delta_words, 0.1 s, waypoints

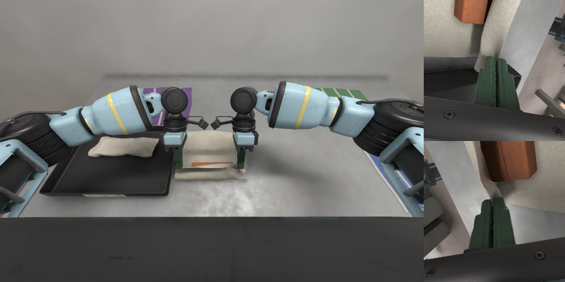R 95 446 218, 1 84 -54, 4 54 84, 2. L -108 446 218, -1 84 -54, 2 -54 -84, 1. Base. Head 0 55. Camera 1311, 0 82 57, 100 0 0

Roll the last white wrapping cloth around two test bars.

R down 11 away 13 tipnear 5 close 2 L down 11 away 14 tipnear 5 close 1 B500500500 E504497
